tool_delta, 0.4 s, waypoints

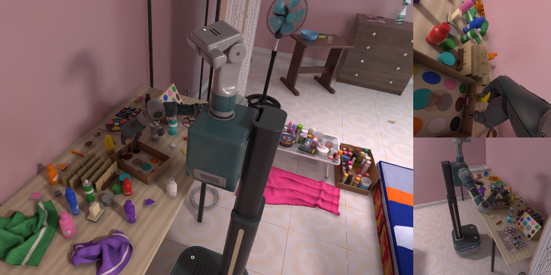R -277 876 1060, -22 92 32, -83 0 -55, 20, tips 15 22 124, 15 71 126, 6 44 74, -10 40 66, -21 39 60. Base. Camera 988, 5 61 79, 100 -9 0

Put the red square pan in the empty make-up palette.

R527501543474478452499t500500500i500500500r500500500l500500500 B500500500
